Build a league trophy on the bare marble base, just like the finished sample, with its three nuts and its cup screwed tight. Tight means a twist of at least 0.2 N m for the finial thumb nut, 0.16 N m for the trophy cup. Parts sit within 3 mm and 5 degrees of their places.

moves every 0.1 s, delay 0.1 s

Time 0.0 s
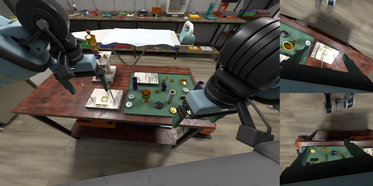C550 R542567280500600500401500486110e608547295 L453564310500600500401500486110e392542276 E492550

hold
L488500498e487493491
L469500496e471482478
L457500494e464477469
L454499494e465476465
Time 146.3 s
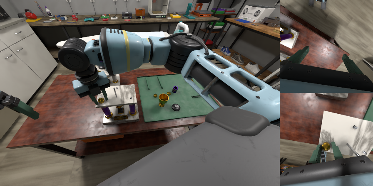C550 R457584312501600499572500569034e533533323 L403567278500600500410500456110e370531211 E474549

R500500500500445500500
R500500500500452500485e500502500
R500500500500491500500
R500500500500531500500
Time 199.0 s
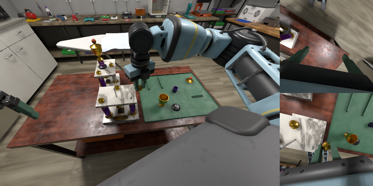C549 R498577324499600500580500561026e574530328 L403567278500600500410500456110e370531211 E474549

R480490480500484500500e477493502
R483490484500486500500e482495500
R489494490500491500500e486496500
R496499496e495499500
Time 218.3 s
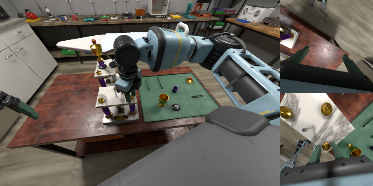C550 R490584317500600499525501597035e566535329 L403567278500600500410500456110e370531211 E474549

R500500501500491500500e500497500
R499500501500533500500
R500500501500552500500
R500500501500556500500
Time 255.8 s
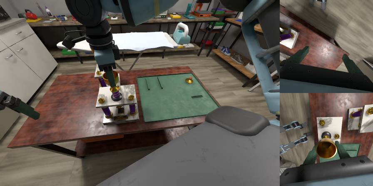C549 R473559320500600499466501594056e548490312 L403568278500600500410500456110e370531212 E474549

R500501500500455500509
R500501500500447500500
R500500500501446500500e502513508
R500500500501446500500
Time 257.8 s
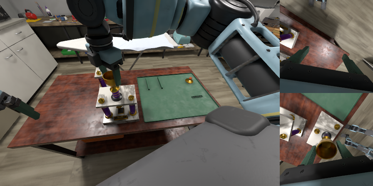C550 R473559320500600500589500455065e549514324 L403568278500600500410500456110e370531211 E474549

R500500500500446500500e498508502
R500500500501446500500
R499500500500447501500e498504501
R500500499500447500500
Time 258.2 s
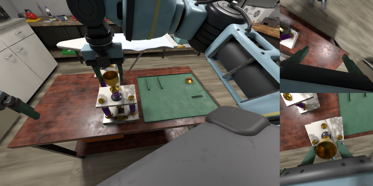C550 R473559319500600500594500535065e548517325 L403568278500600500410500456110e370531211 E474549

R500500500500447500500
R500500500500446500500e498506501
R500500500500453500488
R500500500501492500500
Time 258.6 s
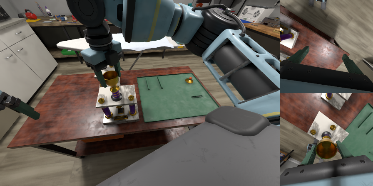C550 R473559319500600499541501591065e548519325 L403568278500600500410500456110e370531211 E474549

R500500500500532500500
R500501500500551500500e501494499
R500501500500554500500
R500500500500554500500e502491498
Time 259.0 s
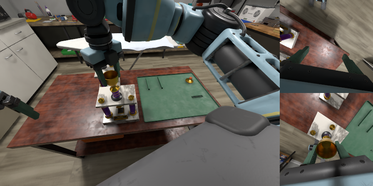C550 R473559319500600500576500564056e548518325 L403568278500600500410500456110e370531211 E474549

R500500500500554500500
R500500500500553500500e502492498
R500500500500553500500
R500500501500554500500e503492498
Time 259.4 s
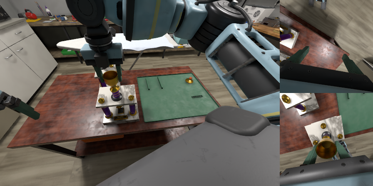C550 R473559319500600500599500489056e549515324 L403568278500600500410500456110e370531211 E474549

R500500501500554500500
R500500501500554500500e503490497
R501500501500554500500
R501500501500554500500
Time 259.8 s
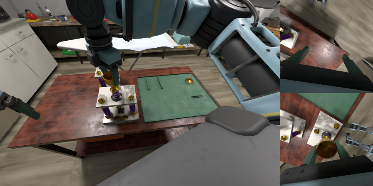C550 R473559320500600500560500420056e549511323 L403568278500600500410500456110e370531211 E474549

R501500501500553500500e502491497
R501500500500553500500
R501500500500554500500e502487495
R501500500500554500500
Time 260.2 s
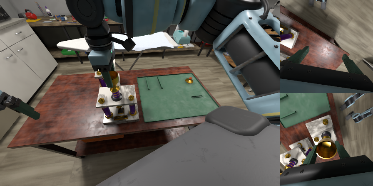C550 R473559319500600499483499401056e549507321 L403568278500600500410500456110e370531211 E474549

R501500500500554500500
R501500500500554500500e501489495
R501500500500553500500
R501500500500553500500e500488494
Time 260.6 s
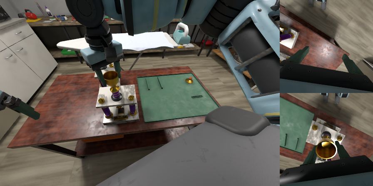C550 R473559319500600499416500445056e550502319 L403568278500600500410500456110e370531211 E474549

R500500500500554500500
R500500500500554500500e500487493
R500500500500554501500
R500500500500554501500e499485491
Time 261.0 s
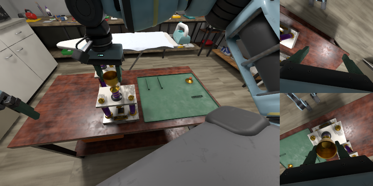C550 R473559319500600499403500523056e549497316 L403568278500600500410500456110e370531211 E474549

R500500500500554500500
R500499501500553500500
R500499501500549500500e498487491
R500499501500531500500
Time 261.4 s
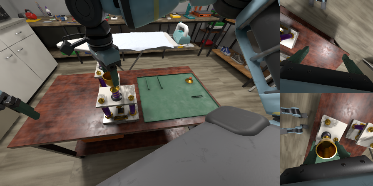C550 R473559319500600499449501586056e548491313 L403568278500600500410500456110e370531211 E474549

R500499501500511500500
hold
hold
R500499500501477500510e503513509
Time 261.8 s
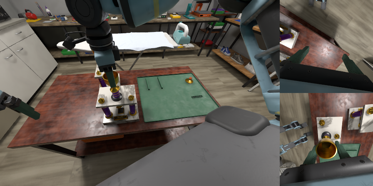C550 R473560319500600499466501594056e548490312 L403568278500600500410500456110e370531211 E474549

R500500501501454500500
R500500501500447500500
R500500500500447500500
R500500499500446500500e501512507
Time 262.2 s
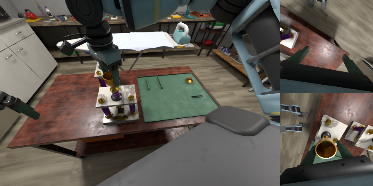C550 R473559320499600499417500556066e550499317 L403568278500600500410500456110e370531211 E474549

R500501499500446499500
R500500500501446500500
R500500500500446500500e501510505
R500500500500446500500
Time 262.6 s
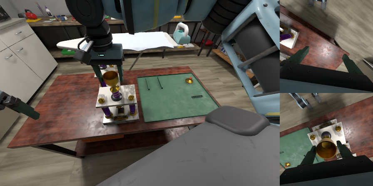C550 R473559320499600500403499477066e550504320 L403568278500600500410500456110e370531211 E474549

R499500500500447500500
R500501500501447499500e499510504
R500501500501446500500
R500500499500446500500e500508503
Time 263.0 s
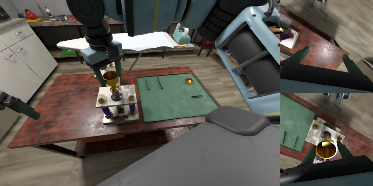C550 R473559320500600500450500413066e550508322 L403568278500600500410500456110e370531211 E474549

R501500500500446500500e499505502
R500500500501446500500e498503501
R500500500501447500500
R500501500500446500500e499506502
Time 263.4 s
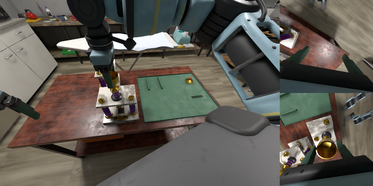C550 R473559320499600500529500404066e549511323 L403568278500600500410500456110e370531211 E474549

R500500500500446500500
R500500500501447500500
R500501500501447500500e497507502
R500500500500446500500
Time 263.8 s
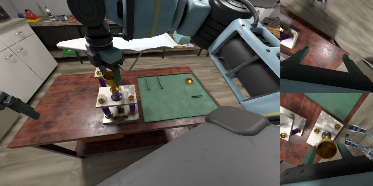C550 R473559320499600500589500455066e549514324 L403568278500600500410500456110e370531211 E474549

R500500499500446500500
R500501500501446500500e499508502
R500500500501447500500
R500499500500447500500e498505501
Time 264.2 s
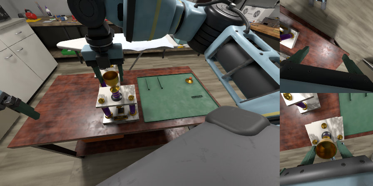C550 R473560320499600500594501535066e548518325 L403568278500600500410500456110e370531211 E474549

R500500500500446500500
R500501500500446500500
R500500500500454500487e500505501
R500500500500492500500
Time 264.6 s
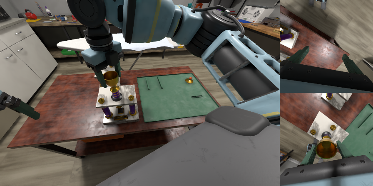C550 R473560320500600499540501592066e548521325 L403568278500600500410500456110e370531211 E474549

R500500500500532500500
R500501500500550500500e501494499
R500501500500554500500
R500501500500554500500e501491498
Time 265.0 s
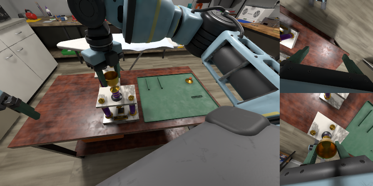C550 R473560320499600499576501565056e548519325 L403568278500600500410500456110e370531211 E474549

R500500501500554500500
R500500501500554500500e501492498
R500500501500554500500
R500500501500554500500e500493498
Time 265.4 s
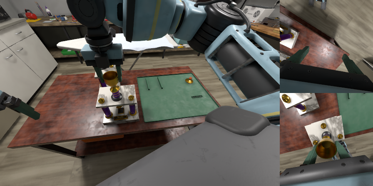C550 R473560320499600500599501489056e549516324 L403568278500600500410500456110e370531211 E474549

R501500501500554500500e502492498
R501500501499554500500e503489497
R501500501499554500500
R501500501500554500500
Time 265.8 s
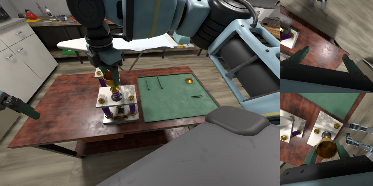C550 R473560319499600499560500420056e549512323 L403568278500600500410500456110e370531211 E474549

R501500501500554500500e501491497
R501500500500553500500
R501500500500553500500e501489496
R501500500500554500500
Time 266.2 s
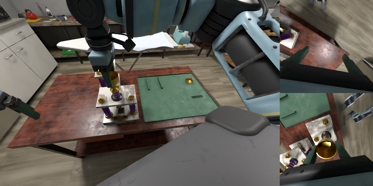C550 R473560320500600500483500401056e550508322 L403568278500600500410500456110e370531211 E474549

R501500500500554500500e501488495
R501500500499553500500
R501500500499554500500
R501500500500554500500e500488494
